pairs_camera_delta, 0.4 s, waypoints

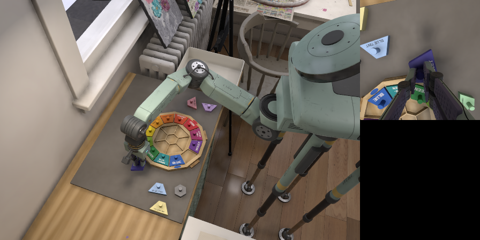R -163 169 1192, -2 58 81, -87 -41 27, 12. Base. Camera 1172, 2 -58 -82

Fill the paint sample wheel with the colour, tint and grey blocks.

position x=+63 y=-19 z=+15 rotation rx=+0.8 ry=-26.6 rz=-38.3 grip=-12 | base forward=+0 left=+0 turn_left=+0.0
